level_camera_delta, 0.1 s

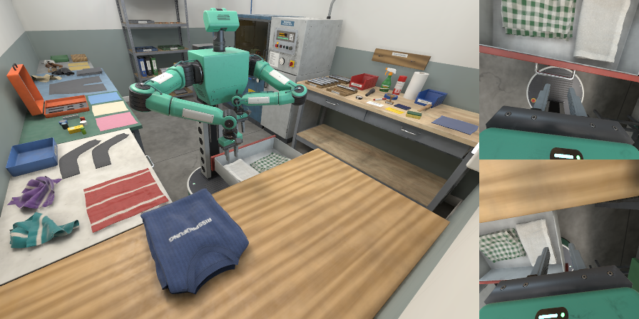R -22 617 899, 7 100 5, -81 8 -58, 39. L 23 682 1292, 11 98 -15, -82 0 -58, 36. Base. Camera 1555, 2 58 82, 100 -3 0

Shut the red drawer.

R500500500 L490517525507499505503 B500500500
